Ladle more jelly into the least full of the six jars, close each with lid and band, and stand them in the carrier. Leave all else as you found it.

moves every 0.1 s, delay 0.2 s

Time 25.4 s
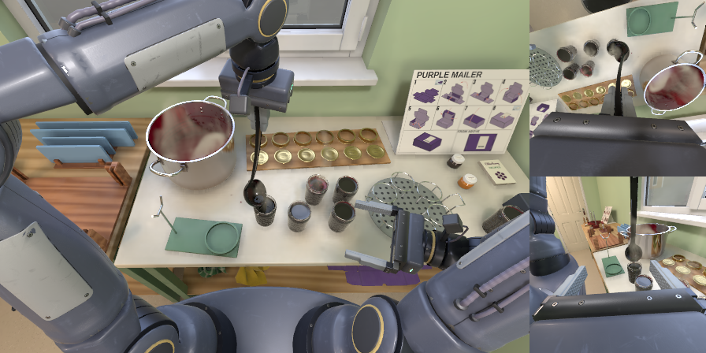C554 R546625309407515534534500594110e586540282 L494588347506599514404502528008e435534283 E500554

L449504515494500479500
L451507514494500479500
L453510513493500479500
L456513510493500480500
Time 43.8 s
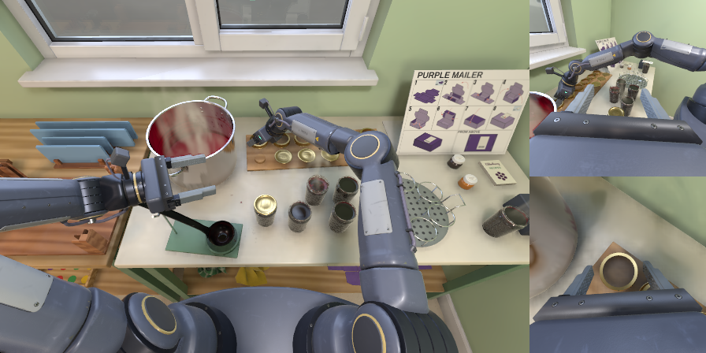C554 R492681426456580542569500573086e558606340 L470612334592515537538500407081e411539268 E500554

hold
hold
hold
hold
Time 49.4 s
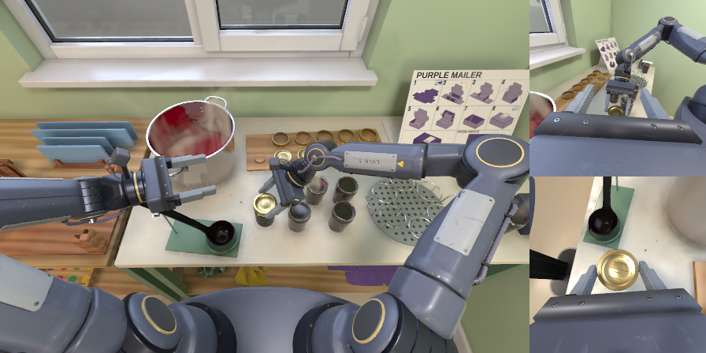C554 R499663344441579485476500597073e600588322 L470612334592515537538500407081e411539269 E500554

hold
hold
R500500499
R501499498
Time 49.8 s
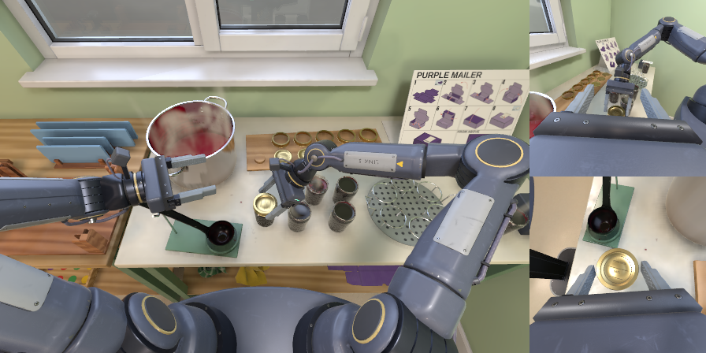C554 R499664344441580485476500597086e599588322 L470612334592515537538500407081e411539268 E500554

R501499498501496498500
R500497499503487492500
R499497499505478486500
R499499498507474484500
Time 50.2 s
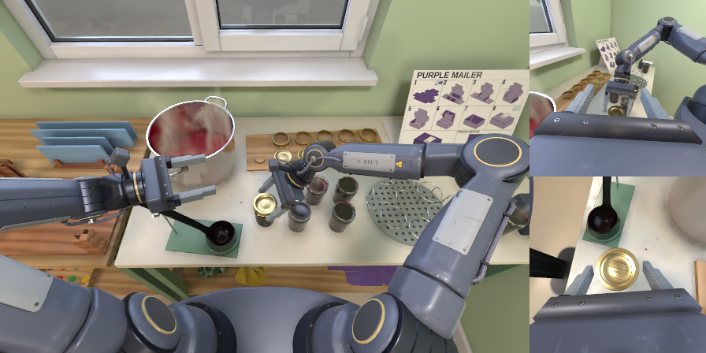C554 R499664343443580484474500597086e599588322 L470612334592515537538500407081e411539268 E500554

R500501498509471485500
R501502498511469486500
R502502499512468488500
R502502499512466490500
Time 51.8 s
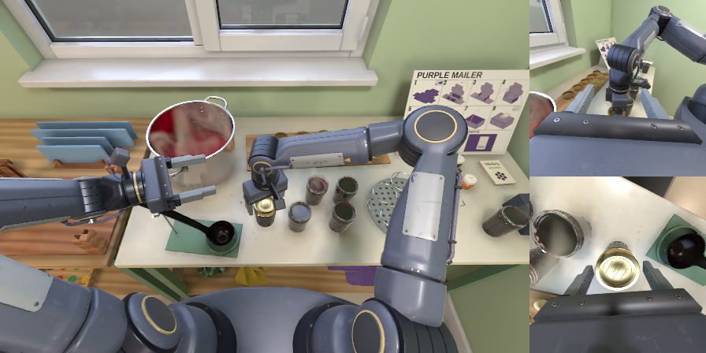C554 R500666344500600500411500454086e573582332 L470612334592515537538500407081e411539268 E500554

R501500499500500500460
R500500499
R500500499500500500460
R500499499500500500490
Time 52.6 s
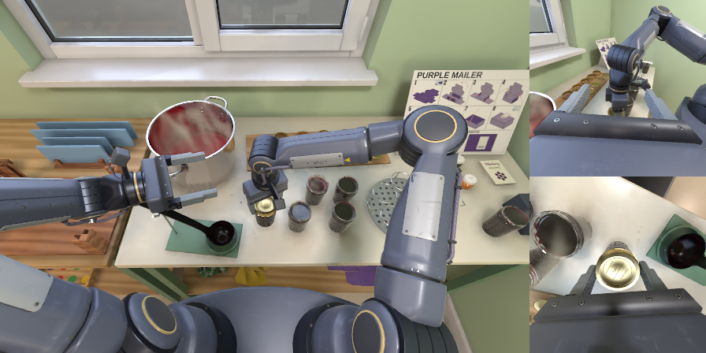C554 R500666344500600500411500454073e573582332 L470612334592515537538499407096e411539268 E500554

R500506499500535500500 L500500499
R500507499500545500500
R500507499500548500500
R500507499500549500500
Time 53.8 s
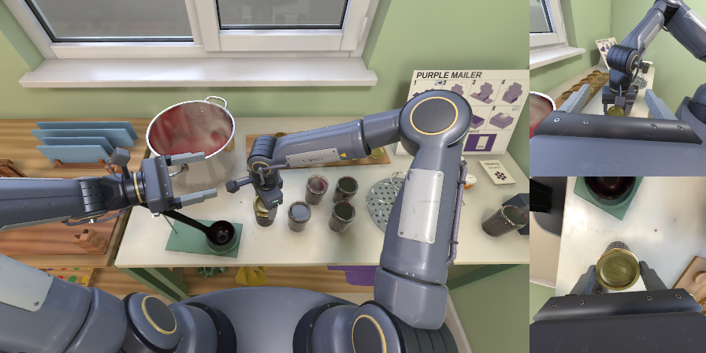C554 R500667344500600500462500593073e567571329 L470612334592515537538500407096e411539269 E500554

R500507500500548500500
R500507500500549500500
R500507500500548500500
R501507500500548500500
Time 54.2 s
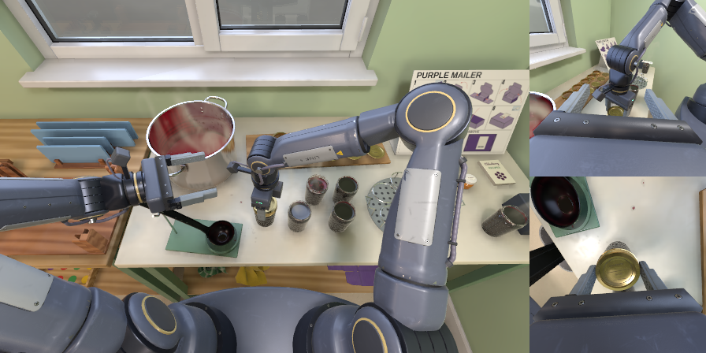C554 R500667344500600500531500595073e563566327 L470612334592515537538500407096e411539269 E500554

R501507500500549500500
R502507500500549500500
R502507500500549500500
R502507500500549500500
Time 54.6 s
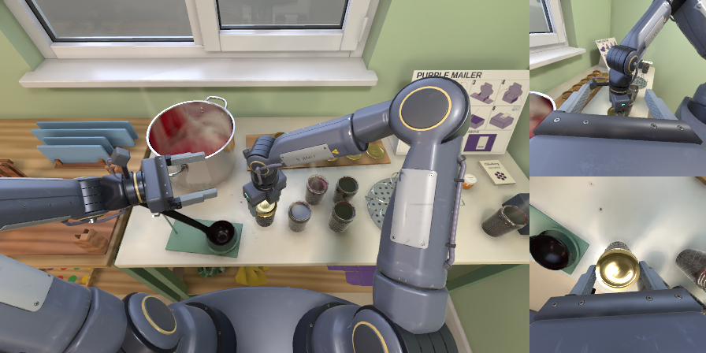C554 R500667344500600500585500552073e559562324 L470612334592515537538500407096e411539269 E500554

R502507500500548500500
R502507500500549500500
R502507500500549500500
R502507500500548500500
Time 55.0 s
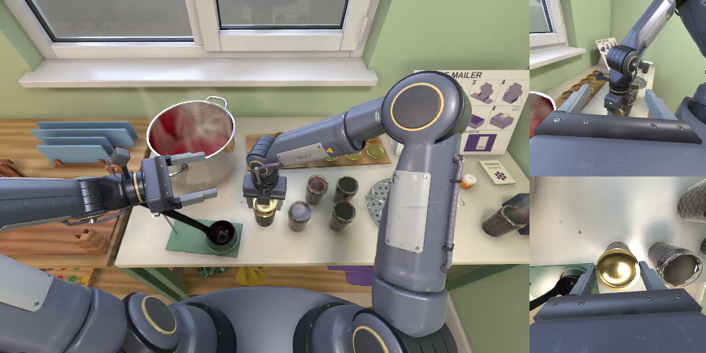C554 R500667344500600500599500485073e555557321 L470612334592515537538500407096e411539269 E500554

R502506500500547500500
R502501500500532500500
R503495500500514500500
R502490499500501500500
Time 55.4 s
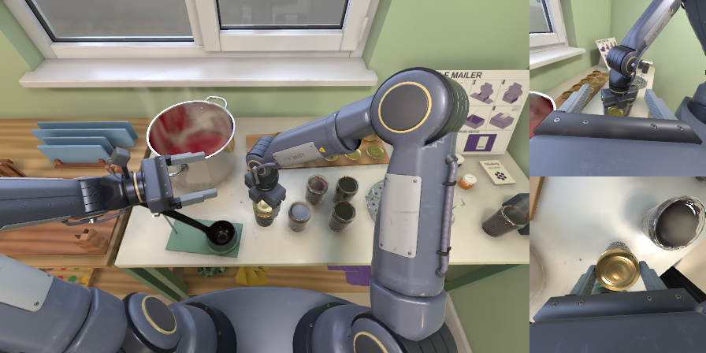C554 R500667344500600500565500424073e549554318 L470612334592515537538499407096e411539269 E500554

R501485498500495500500
R501483498500487500500
R502479499500479500500
R504475499500469500500
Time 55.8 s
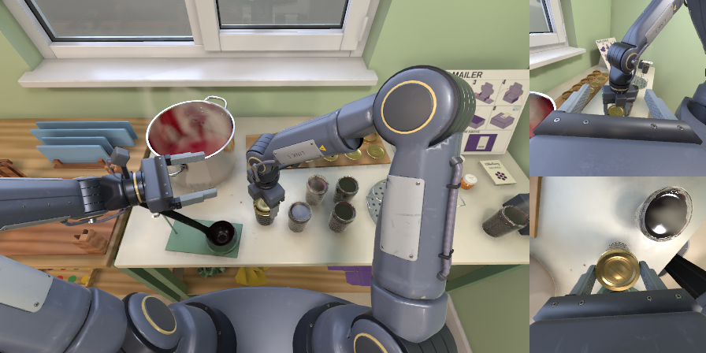C554 R500665343500600500557500418073e550552315 L470612334592515537538499407096e411539268 E500554

R505471498501461500500
R506468497500456500500
R506466497500454500500
R506467498500454501500
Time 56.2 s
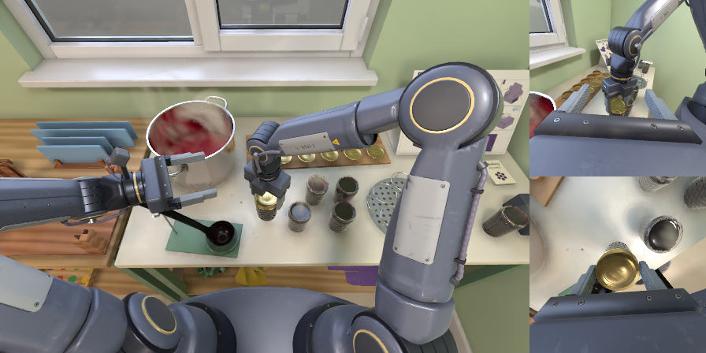C554 R501654343500600500587500451073e557550313 L470612334592515537538499407096e411539268 E500554

R506468498500454501500 L502500499
R507467498500454500500 L512504498
R507467498500455500500 L526509497
R507467497500454500500 L539514497
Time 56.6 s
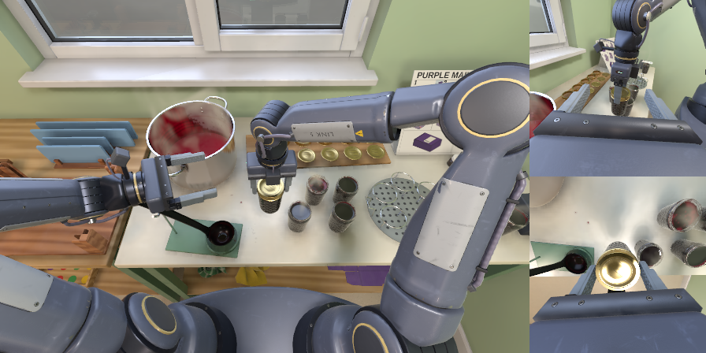C554 R504640343500600500598500518073e566548309 L470612334592515537538499407096e411539268 E500554

R507468497500454500500 L545517498501500500500
R507469497500455500500 L546520501
R507469497500456500500 L546524506
R507473497500461500500 L547518511
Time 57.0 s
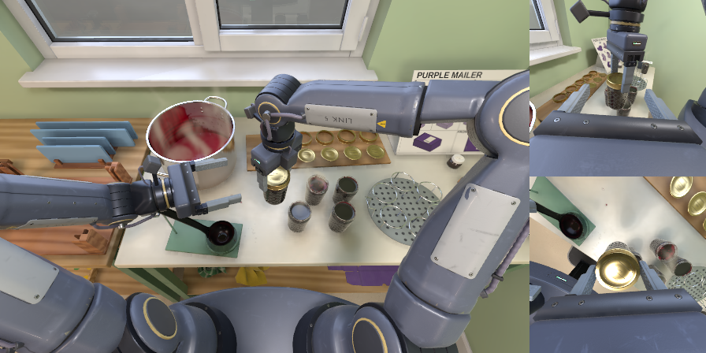C554 R507627342500600500565500576073e573547306 L485618334592514537538500407096e408543277 E500554

R507478498500469501500 L547507515
R505486498500481501500 L542500514
L536499512
L521499508
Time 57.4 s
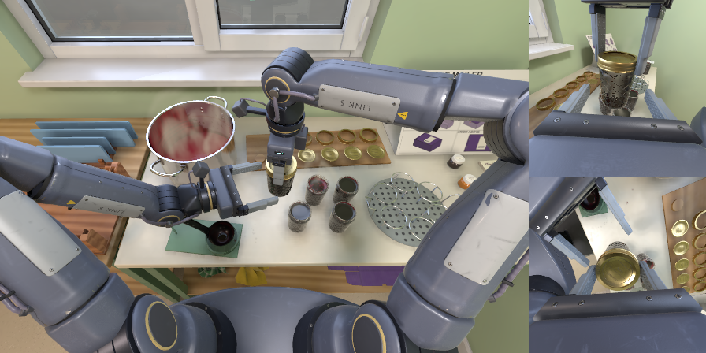C554 R510616341500600500513500599073e578547303 L505625339592514537537500407096e409553298 E500554

L508499503500500500500
hold
hold
hold
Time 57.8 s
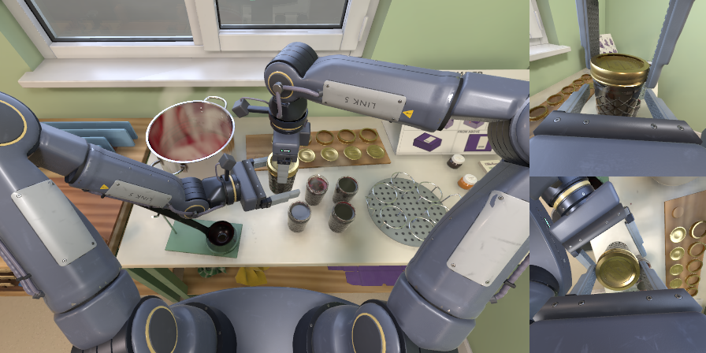C554 R510615341500600500507500600073e578547303 L514625342592515537537500407096e414555305 E500554

hold
hold
R500499499
hold
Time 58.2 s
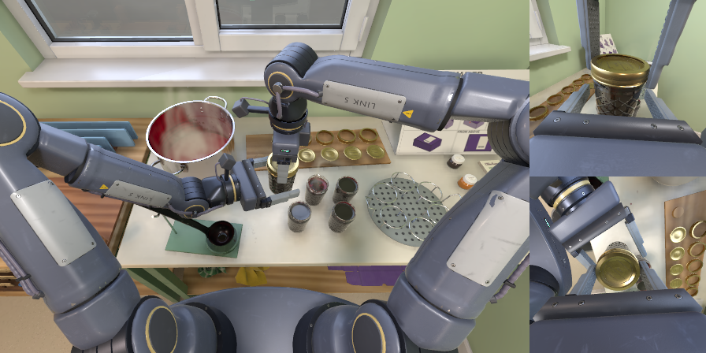C554 R510615341500600500507500600073e578547303 L514625343592515537537500407096e414555305 E500554

hold
hold
L500500499500500500460
L500500499500500500460
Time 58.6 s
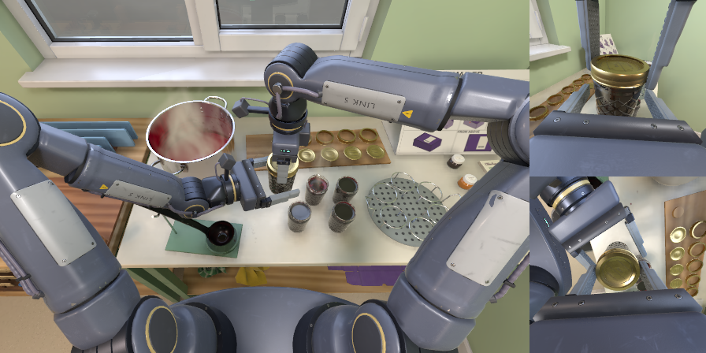C554 R510615341500600500507500600073e578547303 L514625343592515537537500407096e414555305 E500554

L500499499500500500460
L500499499500500500460
L500499498500500500460
L500500498500500500460
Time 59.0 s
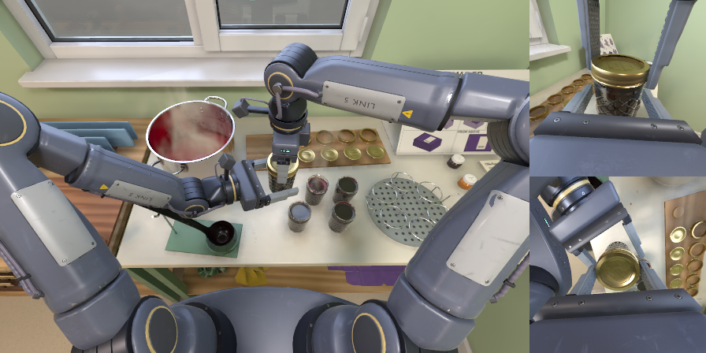C554 R510615341500600500507500600073e578547303 L514625343592515537537500407079e414555305 E500554

L500500498500500500490
L500499498500500500490
R500498499501506500500 L500499498500500500490
R501498499501522500500
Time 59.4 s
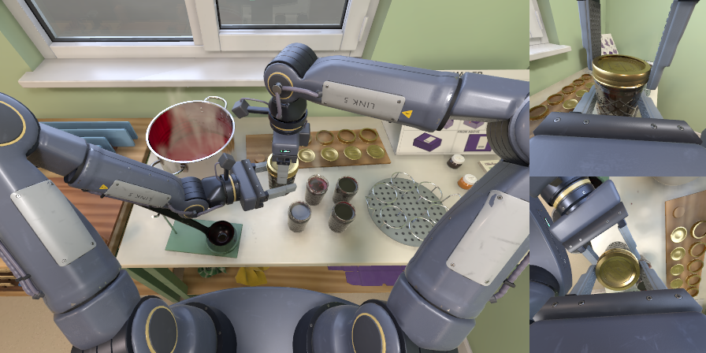C554 R510615341500600499507501600073e578547303 L514625343592515537538500407065e414555305 E500554

R500498499501537500500
R500498500501542500500
R500498500501544500500
R501498500501545500500
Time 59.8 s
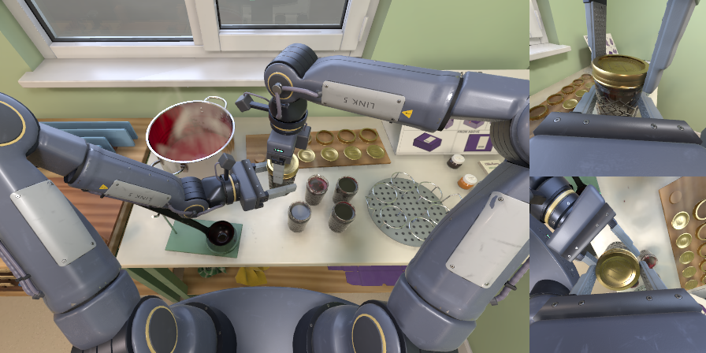C554 R510615341500600499535501594073e577545301 L514625343592515537538500407065e414555305 E500554

R501498500501544500500
R501498500501544499500
R500498500501544499500
R500498500501544500500
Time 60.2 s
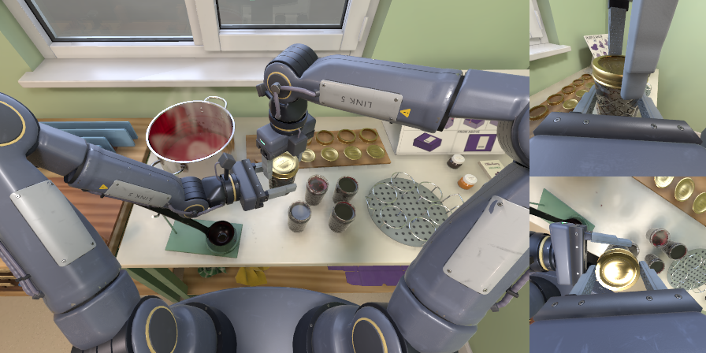C554 R510615341499600499585501553073e574542298 L514625343592515537538500407065e414555305 E500554

R501498499501545500500
R501498500501545500500
R500498500501544500500
R500498500501541500500
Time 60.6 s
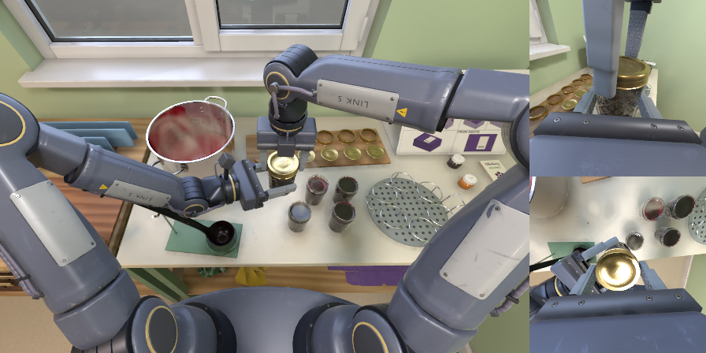C554 R510615341500600499600500491073e571540295 L514625342592515536536499407065e414555305 E500554

R500499499500532500500 L500499500501498500490
R500499499500519500500 L500499501501498500490
L500498501500498500460
L500498501500497500490
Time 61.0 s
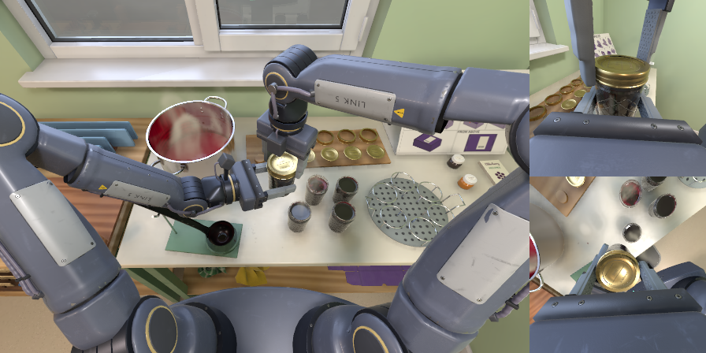C554 R510615341500600501583500444074e569538293 L514625342592515535536500407063e414556305 E500554

L500498501500496500490
L500498501500496500490
hold
hold
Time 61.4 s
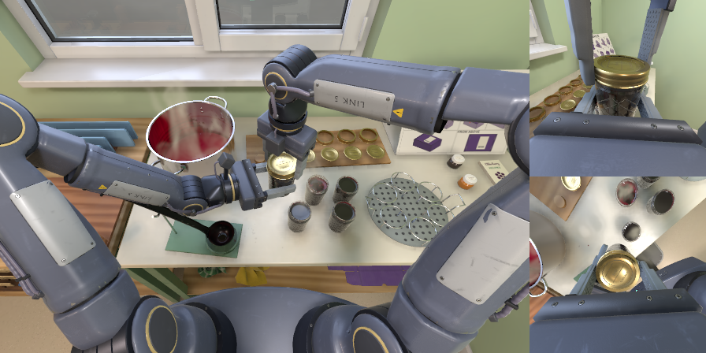C554 R510615341501600500579500438073e569538293 L514625342593515534535500406063e413556305 E500554

hold
hold
hold
L500498501500496500533
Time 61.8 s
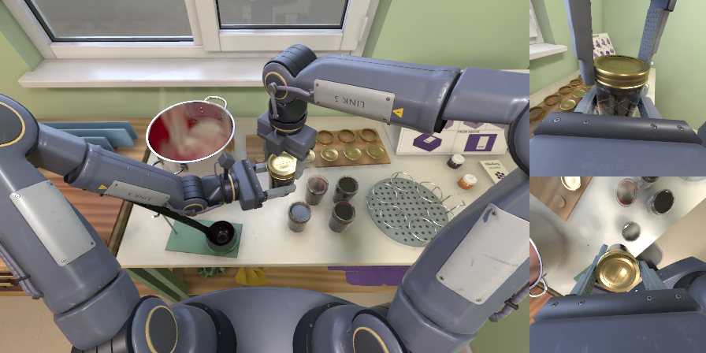C554 R510615341501600500579500438073e569538293 L514625342593515534534500406063e413556305 E500554

hold
hold
L500499500
R500498498
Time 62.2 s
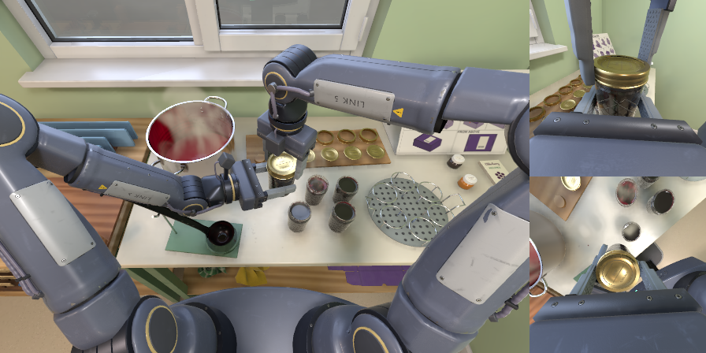C554 R510615341500600500578500437073e569538293 L514625342593515534535499406070e413556305 E500554

hold
R507497501500496500500
R524496508500488500500
R542496514500480500500
